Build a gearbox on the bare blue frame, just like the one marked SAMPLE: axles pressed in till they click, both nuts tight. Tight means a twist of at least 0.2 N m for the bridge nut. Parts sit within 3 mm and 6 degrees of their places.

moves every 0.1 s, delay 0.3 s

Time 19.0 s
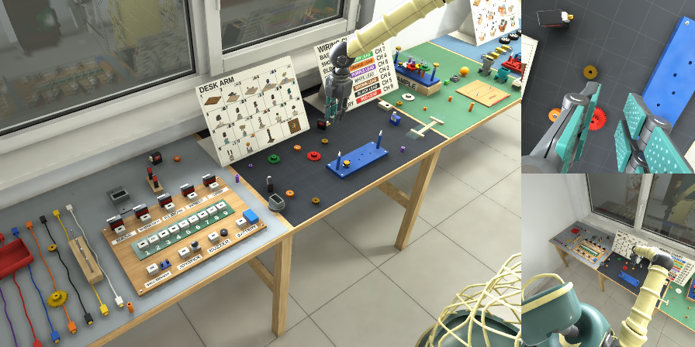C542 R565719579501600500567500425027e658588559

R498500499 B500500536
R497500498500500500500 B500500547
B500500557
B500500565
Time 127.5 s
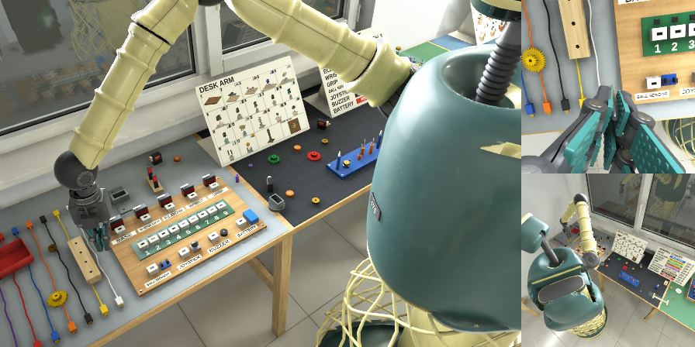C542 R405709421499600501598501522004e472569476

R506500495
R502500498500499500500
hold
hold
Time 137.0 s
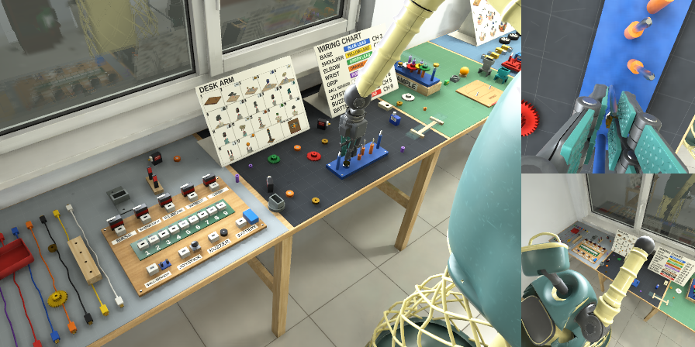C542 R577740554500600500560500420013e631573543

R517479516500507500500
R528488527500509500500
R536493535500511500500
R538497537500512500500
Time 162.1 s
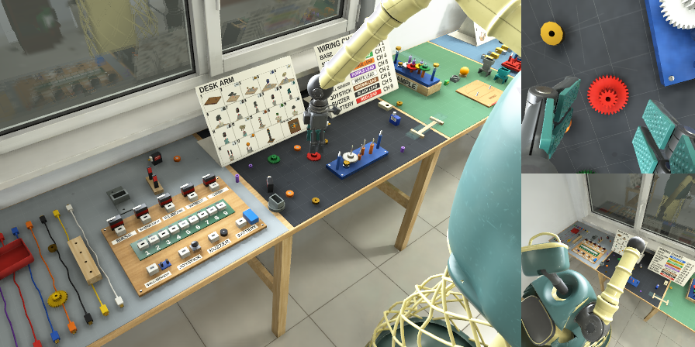C542 R548743566500600500505500400066e615589539

hold
R500501500
R500508500
R500515500
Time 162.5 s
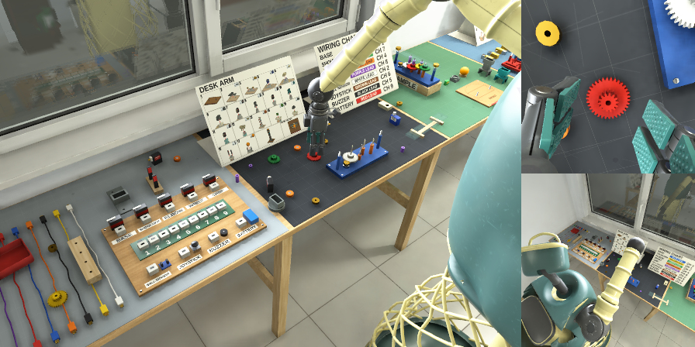C542 R549744566500600500505500400066e615589539

R500519500
R500518500
R500514499
R500509499
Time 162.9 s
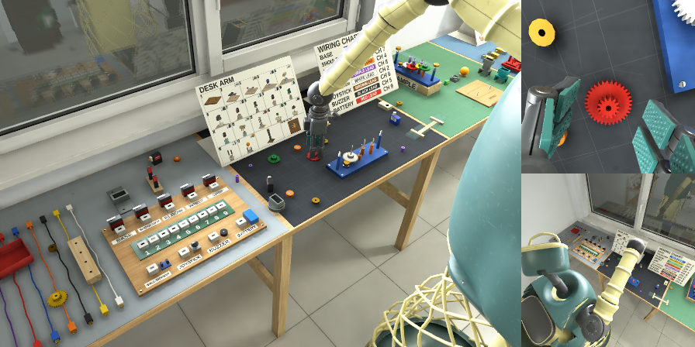C542 R549749566500600500505500400066e613594540

hold
R500501500
R500500500500500500477
hold
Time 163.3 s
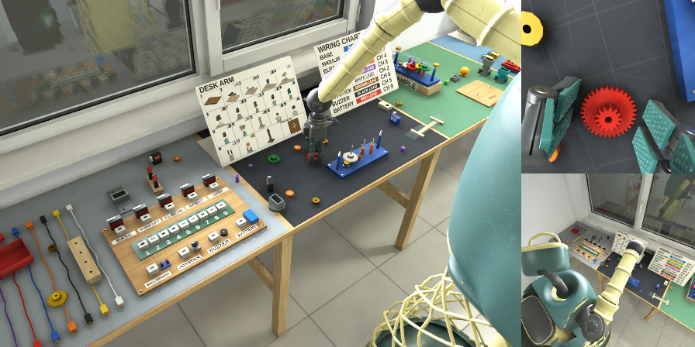C542 R549754566500600500505500400066e612597540

hold
hold
hold
R500501500500500500492
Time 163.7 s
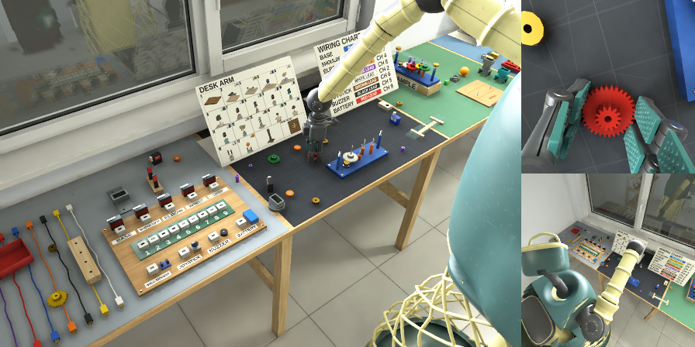C542 R549754566500600500505500400048e612597540

hold
hold
R500491500e504493501
R500480500e507484500
R501466500500499500504e510474498
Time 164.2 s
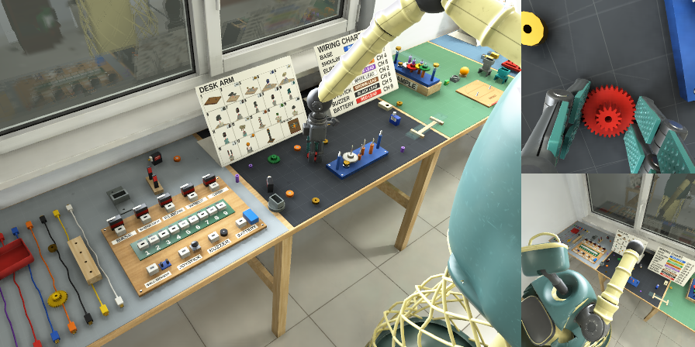C542 R549754566500600500505500400048e612597540

R502457498500497500500e515467497
R509453498500492500500
R518456497500488500500
R530465494499487499500
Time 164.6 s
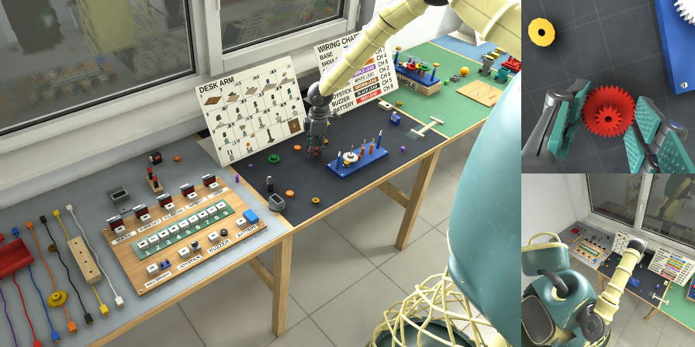C542 R549743566500600501506501400048e617586539

R540476492499486499500
R545488491499486500500
R548496490499486500500
R547502490500487499500
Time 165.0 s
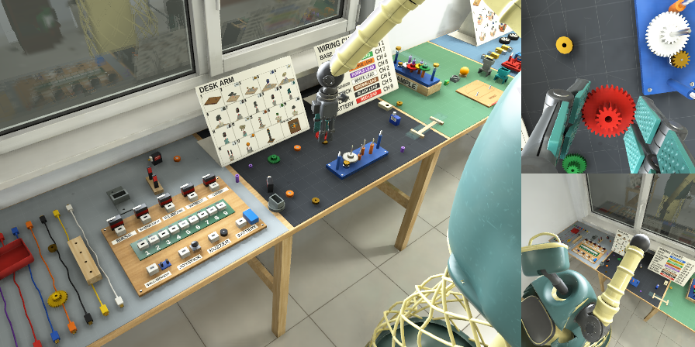C542 R559726564500600501524501403048e629570540

R544506491500488499500
R536510493500489499500
R526514494499491499500
R515514497499494499500
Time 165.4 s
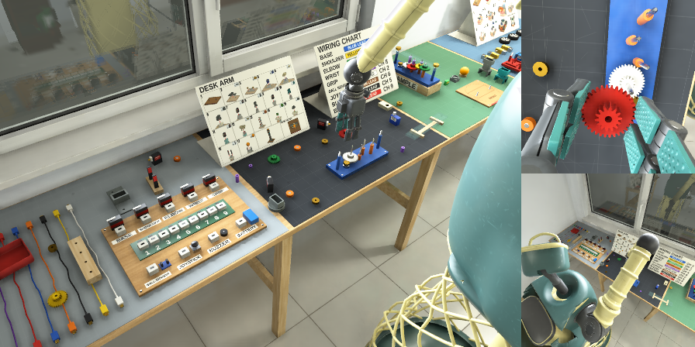C542 R579725560499600501543501410048e640563542

R505511499500497500500
R501506499
hold
hold
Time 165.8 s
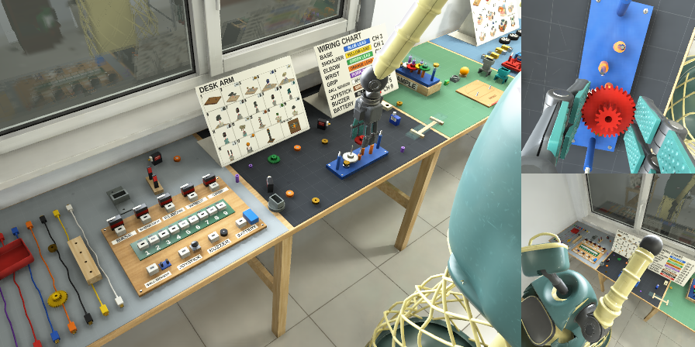C542 R589730558500600500554500416048e641565544

hold
R500502501500500500508
R499504501
R499505500
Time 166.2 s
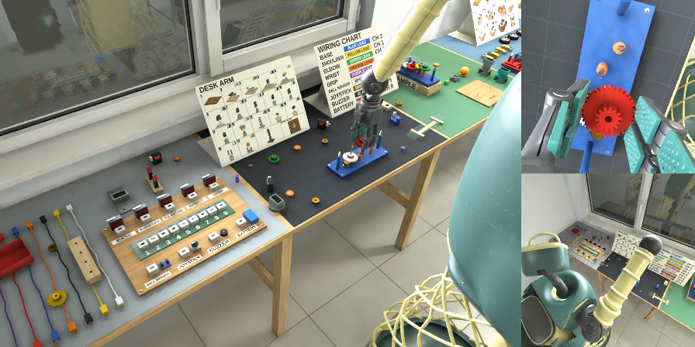C542 R589731558500600500554500416048e640565544

R500507500
R500511500
R500515500
R500519500
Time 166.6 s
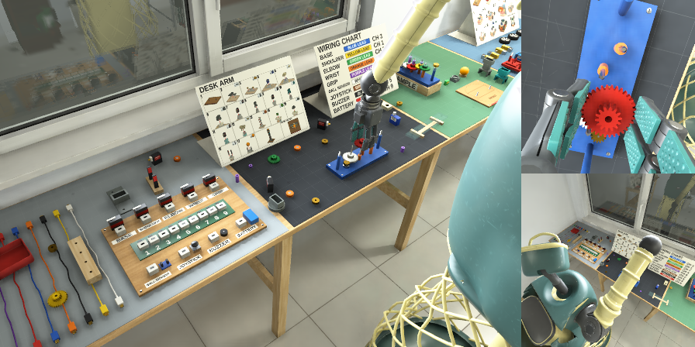C542 R589733558500600500554500416048e639567544

R500521500
R500518499
R500511500
R500505500
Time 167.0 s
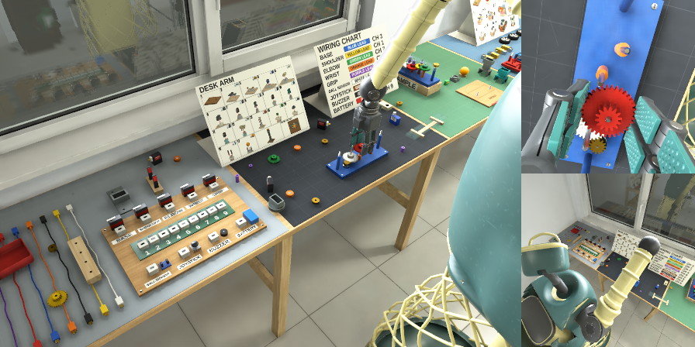C542 R589742558500600500554500416048e635573546

hold
hold
R499500500500500500515
R500500500500500500509
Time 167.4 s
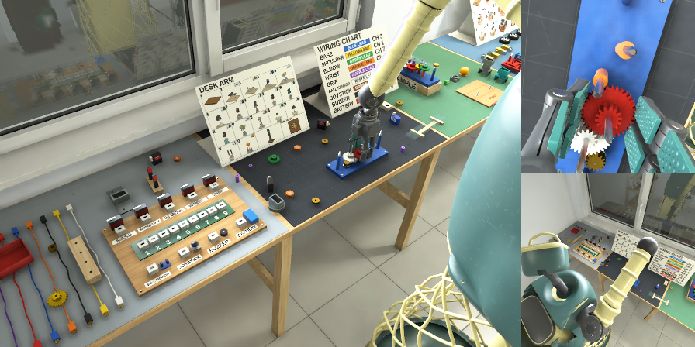C542 R589745558500600500554500416048e633576546

hold
hold
hold
hold
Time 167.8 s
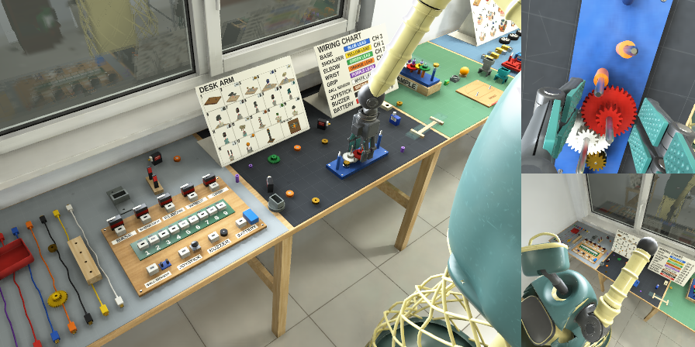C542 R589745558500600500554500416058e633576546

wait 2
R500490500
R500478500500500500506
R500465500
R500457502500499500500e527471497
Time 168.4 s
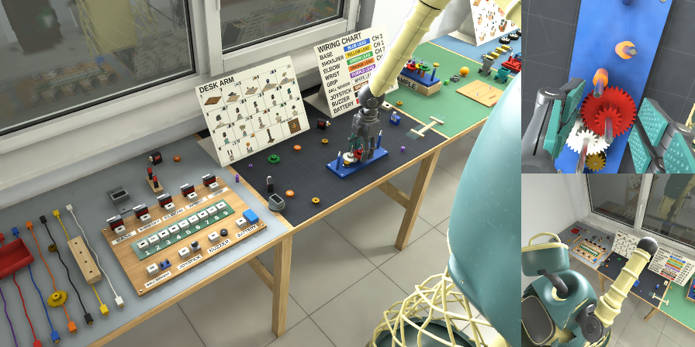C542 R589744558500600500554500416057e634574546

R498458511e533477503
R496466522500498499500
R493478536499497499500
R490488545499497500500
